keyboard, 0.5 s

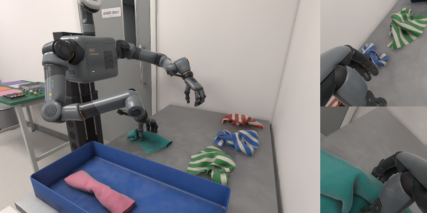R -75 440 817, 1 100 0, 47 -1 88, 51, tips 16 13 124, 27 81 125, 6 81 124, -16 81 121. L 179 291 923, 0 100 -1, -63 1 78, 44, tips 17 -16 124, 26 -77 124, 6 -77 125, -15 -77 121. Base. Camera 1260, 0 32 95, 100 0 0

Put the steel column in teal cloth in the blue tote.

R> d8 r1 s2
